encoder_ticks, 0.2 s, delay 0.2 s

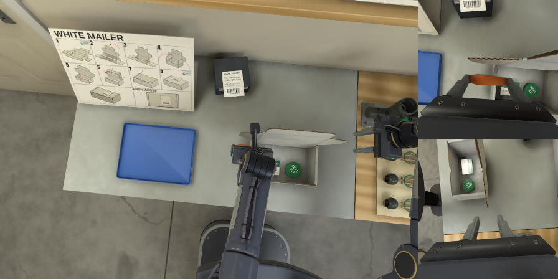R joints -5 43 -15 45 11 94 -94, 597 -220 178, -3 35 -94, 100 0 -3, 40. L joints -48 37 -42 86 0 51 12, 551 100 126, 31 0 -95, 0 -100 0, 85. Torso joints 413. Base. Camera 427 214 1078, 15 1 -99, 9 -100 0
1986,2538,1874,2560,2170,3122,974,40,1497,2464,1572,3031,2049,2633,2188,85,413,0,0,2048

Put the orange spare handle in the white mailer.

1986,2538,1874,2560,2170,3122,974,40,1453,2565,1604,2950,2070,2655,2283,76,413,0,0,2048
